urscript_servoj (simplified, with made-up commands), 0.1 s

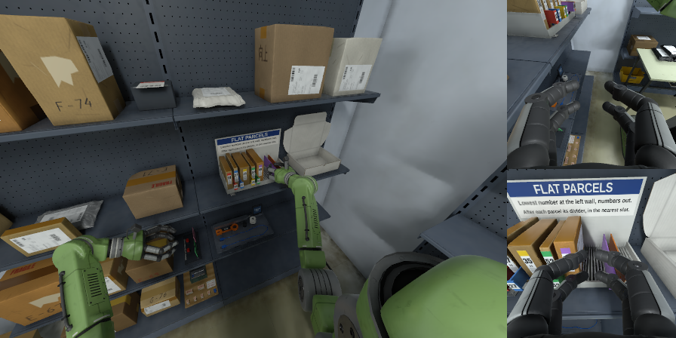R joints 24 0 50 68 47 -59 78, 723 -380 1163, 96 0 -29, 0 -100 0, 9, tips 18 -13 145, 18 12 145, -18 13 145, -18 -13 145. L joints 18 13 30 65 120 -138 64, 566 119 1062, 10 -89 -45, -99 -11 0, 36, tips 18 26 147, 18 -26 146, -18 -26 146, -18 26 146. Torso joints 787. Base. Head -22 35. Camera 116 -32 1651, 76 -30 -58, -37 -93 0
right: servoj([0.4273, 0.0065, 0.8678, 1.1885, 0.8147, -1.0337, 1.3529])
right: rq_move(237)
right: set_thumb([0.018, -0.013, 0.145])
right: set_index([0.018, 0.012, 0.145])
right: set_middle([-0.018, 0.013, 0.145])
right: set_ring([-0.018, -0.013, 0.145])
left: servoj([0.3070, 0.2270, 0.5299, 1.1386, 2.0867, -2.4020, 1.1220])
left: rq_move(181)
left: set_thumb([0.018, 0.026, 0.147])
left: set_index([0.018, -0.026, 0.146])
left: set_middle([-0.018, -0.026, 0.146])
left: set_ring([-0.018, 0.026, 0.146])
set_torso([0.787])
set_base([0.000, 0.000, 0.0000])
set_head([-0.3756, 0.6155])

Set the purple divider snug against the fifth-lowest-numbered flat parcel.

right: servoj([0.4308, 0.0738, 0.9431, 1.0983, 0.7861, -1.2669, 1.5030])
right: rq_move(249)
right: set_thumb([0.018, -0.009, 0.145])
right: set_index([0.018, 0.008, 0.144])
right: set_middle([-0.018, 0.008, 0.144])
right: set_ring([-0.018, -0.007, 0.144])
set_base([0.000, 0.000, -0.0003])
